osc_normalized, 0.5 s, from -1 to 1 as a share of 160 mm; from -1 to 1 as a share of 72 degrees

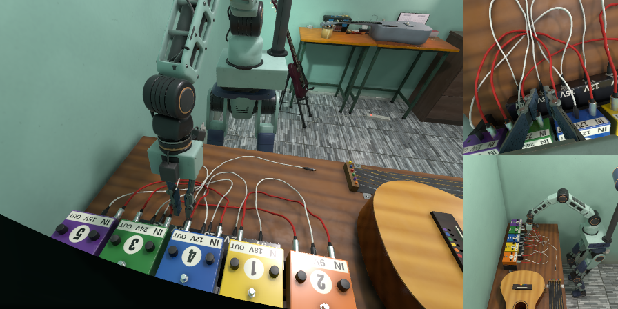R 623 -115 83, 15 -2 -99, 9 100 -1, 17. Base. Camera 908 25 545, -72 -6 -69, -9 100 1

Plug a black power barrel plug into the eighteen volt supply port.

[-0.248, 0.287, 0.407, 0.000, 0.004, 0.166, 0.76, 0.000, 0.000, 0.000]
